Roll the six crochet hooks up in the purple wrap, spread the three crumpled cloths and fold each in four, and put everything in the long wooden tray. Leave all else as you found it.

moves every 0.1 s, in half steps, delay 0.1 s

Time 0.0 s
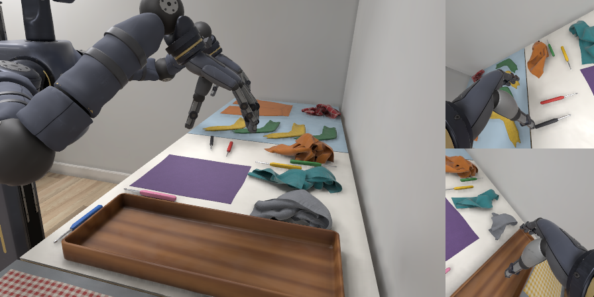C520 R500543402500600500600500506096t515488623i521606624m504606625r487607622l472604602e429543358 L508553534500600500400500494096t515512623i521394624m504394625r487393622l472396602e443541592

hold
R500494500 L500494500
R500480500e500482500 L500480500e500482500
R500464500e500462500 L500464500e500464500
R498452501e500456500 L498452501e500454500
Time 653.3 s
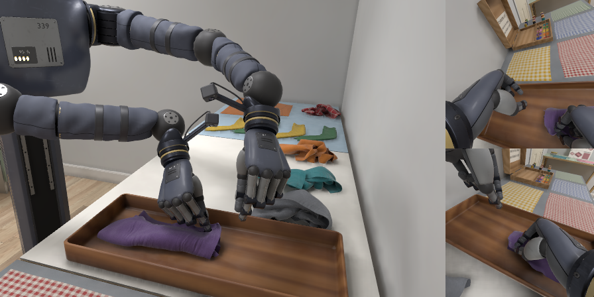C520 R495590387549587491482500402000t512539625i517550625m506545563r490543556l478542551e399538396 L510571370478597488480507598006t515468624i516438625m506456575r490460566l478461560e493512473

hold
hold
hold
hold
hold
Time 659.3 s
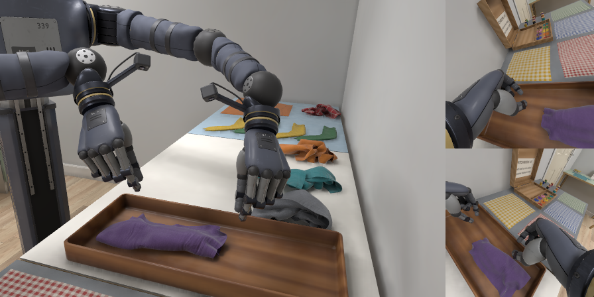C520 R462561376538592506518500402011t515528624i515565625m506543574r490540566l478539559e368522360 L510571370477597488480507598006t515468624i516438625m506456575r490460566l478461560e493512473

R449488479500482509500
R470492487498488505500
R489498496
hold
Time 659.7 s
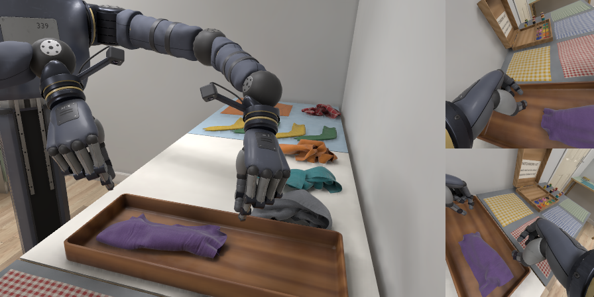C520 R454559373533594509527499404012t515528624i515566625m506543574r490540566l478539559e360521356 L510571369478597488480507598006t515468624i516438625m506456575r490460566l478461560e493512473

R502500499501500502500
R500500500
hold
hold
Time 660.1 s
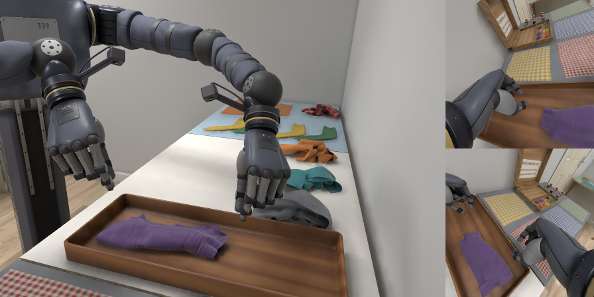C520 R454559373533594509527500404012t515528624i515566625m506543574r490540566l478539559e360521356 L510571370478597488480507598006t515468624i516438625m506456575r490460566l478461560e493512473

hold
R492510501491488500500
R482520504482476499500
R477522503480472500500e465498489
R477522503480472500500e465496489
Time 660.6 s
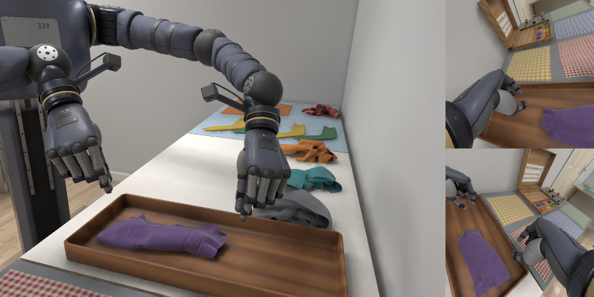C520 R452562373532595505538492408012t515528624i515566625m506543574r490540566l478539559e355521355 L510571370478597488480507598006t515468624i516438625m506456575r490460566l478461560e493512473

R479522503480472500500
R477522503480472500500
R477522503478472501500
R477524503478472501500
